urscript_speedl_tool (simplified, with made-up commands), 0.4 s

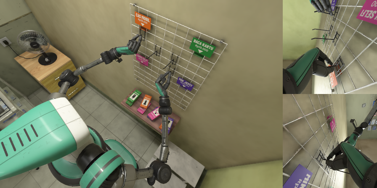R 165 647 542, 49 -62 62, -79 0 62, 0, tips 15 38 125, 16 53 126, 6 45 65, -10 42 57, -22 41 52. L -11 498 675, 55 -57 61, -74 0 67, 0, tips 14 -36 124, 16 -55 126, 6 -45 67, -10 -41 60, -22 -40 54. Base. Camera 1131, 1 85 52, 100 -1 0

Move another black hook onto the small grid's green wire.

right: speedl(in_tool([-0.013, -0.001, 0.003, 0.00, 0.00, 0.00]), a=5)
right: rq_move(255)
right: set_thumb([0.000, 0.000, 0.000])
right: set_index([0.000, 0.000, 0.000])
right: set_middle([0.000, 0.000, 0.000])
right: set_ring([0.000, 0.000, 0.000])
right: set_little([0.000, 0.000, 0.000])
left: speedl(in_tool([0.035, -0.015, -0.112, 0.00, 0.00, 0.00]), a=5)
left: rq_move(194)
left: set_thumb([0.001, 0.038, 0.000])
left: set_index([-0.003, -0.044, 0.000])
left: set_middle([0.000, 0.002, 0.014])
left: set_ring([0.000, 0.003, 0.012])
left: set_little([-0.001, 0.000, 0.005])
set_base([0.000, 0.000, 0.000])
